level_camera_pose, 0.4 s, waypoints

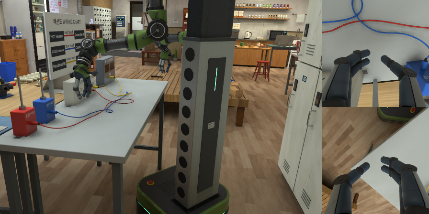R 42 329 1893, 1 100 0, -66 0 -75, 25, tips 0 -22 146, 12 20 147, -12 20 147. L -373 348 1236, -1 100 -1, -37 -1 -93, 24, tips 0 21 146, 12 -20 147, -12 -20 147. Base. Camera 437, 1 31 95, 100 -3 0
R511582723501600500434500425025t500500500i500500500m500500500 L407587559499600499463499407024t500500500i500500500m500500500 B500500500

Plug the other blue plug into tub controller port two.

R511582723500600500434500425025 L427590599502600499433501426024t500501500
